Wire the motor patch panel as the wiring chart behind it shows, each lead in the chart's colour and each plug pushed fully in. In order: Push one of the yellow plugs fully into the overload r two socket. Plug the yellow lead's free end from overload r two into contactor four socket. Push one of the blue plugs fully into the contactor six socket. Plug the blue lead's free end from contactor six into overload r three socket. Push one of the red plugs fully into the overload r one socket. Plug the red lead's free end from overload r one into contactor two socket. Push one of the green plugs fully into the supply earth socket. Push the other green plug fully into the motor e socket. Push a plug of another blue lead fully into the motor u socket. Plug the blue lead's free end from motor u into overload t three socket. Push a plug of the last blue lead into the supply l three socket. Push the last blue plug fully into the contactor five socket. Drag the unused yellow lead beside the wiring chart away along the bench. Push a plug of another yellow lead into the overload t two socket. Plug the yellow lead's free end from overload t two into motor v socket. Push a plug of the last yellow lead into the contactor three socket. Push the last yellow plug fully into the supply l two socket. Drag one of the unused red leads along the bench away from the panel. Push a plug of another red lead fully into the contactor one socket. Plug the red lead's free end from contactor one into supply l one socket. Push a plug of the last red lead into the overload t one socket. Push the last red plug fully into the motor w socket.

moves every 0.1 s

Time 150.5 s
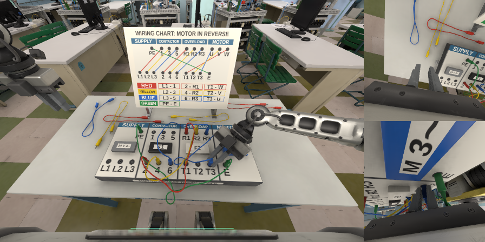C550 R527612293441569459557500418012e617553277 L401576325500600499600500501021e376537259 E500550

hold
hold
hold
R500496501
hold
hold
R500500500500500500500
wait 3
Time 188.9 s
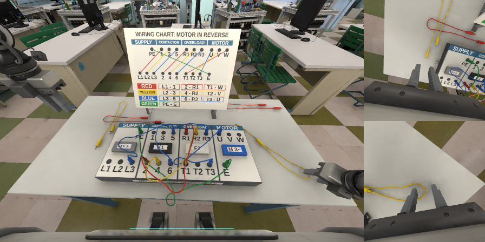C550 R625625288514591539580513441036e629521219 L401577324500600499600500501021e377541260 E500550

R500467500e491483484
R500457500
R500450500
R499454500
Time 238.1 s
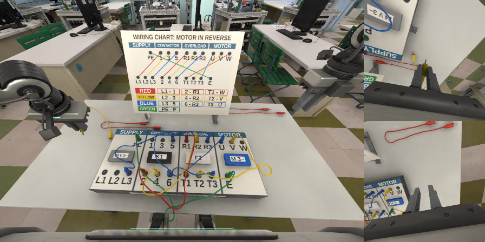C550 R601577327500600500600500501021e628529261 L416591315480596520403483482012e375530254 E500550

L557499495514498499500
L557499495513498499500
L557499495513498499500
L557500495513498499500
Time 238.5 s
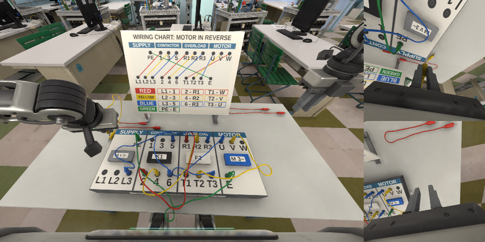C550 R601577327500600500600500501021e628529261 L440590313479590538404488477012e381527271 E500550

L557499495513499499500
L556499495513499499500e555501559
L556499495513498499500e565504556
L556500495513498499500e575503549
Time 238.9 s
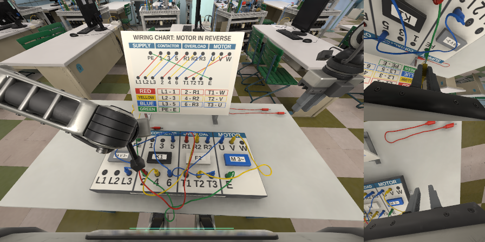C550 R601577327500600500600500501021e628529261 L464590312479581554404493473012e404528296 E500550

L552505495512499498500e579494537
L545511495511500498500e574494525
L534518497509500499500e558508515
L524525498506500499500e540520508
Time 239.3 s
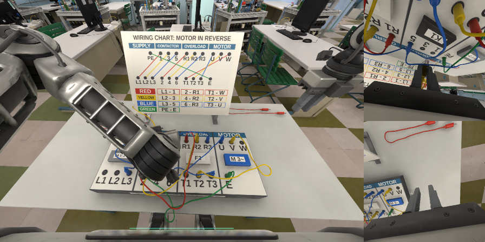C550 R601577327500600500600500501021e628529261 L481596310479572566404499471012e433528308 E500550

L513527500503500499500
L506526502502500499500
L501521505
L498515509500500500500
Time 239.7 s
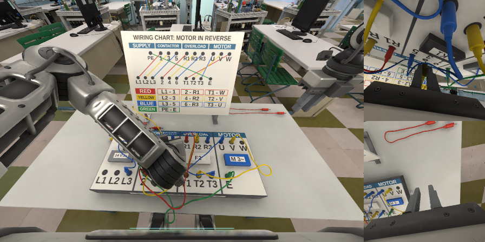C550 R601577327500600500600500501021e628529261 L484605311480571568404500471012e440536309 E500550

L496508512
L495503514
L496500513
L497499510
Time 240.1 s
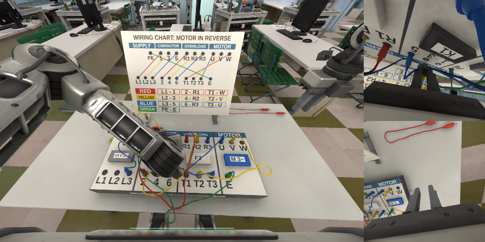C550 R601577327500600500600500501021e628529261 L482607317480571568404500471012e436535309 E500550

L498499507
L499499504
hold
hold
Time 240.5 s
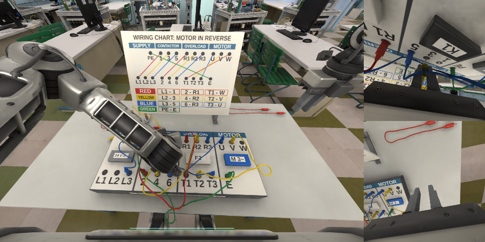C550 R601577327500600500600500501021e628529261 L481607319480571568404500471012e435534309 E500550

L500500500
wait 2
L500501500499500500500
L500502501498500500500
L500503501498500499500
L499504500
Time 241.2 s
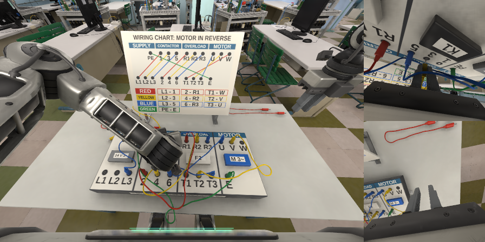C550 R601577327500600500600500501021e628529261 L481608319480572566404500471012e434534309 E500550

L500505500
L500506500
L501506500
L501507500
